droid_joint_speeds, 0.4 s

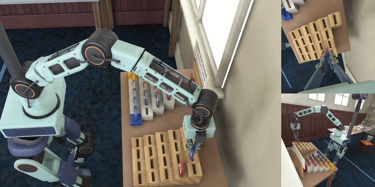R joints 15 48 -12 66 10 66 -116, 615 -224 189, 1 0 -100, 100 0 1, 8. Torso joints 389. Base. Camera 383 -730 1153, 4 63 -78, 100 -7 0

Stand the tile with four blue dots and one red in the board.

[-0.38, -0.42, -0.05, 0.80, -0.01, -0.36, 0.23, 1.00, 0.000, 0.000, 0.000, 0.000]
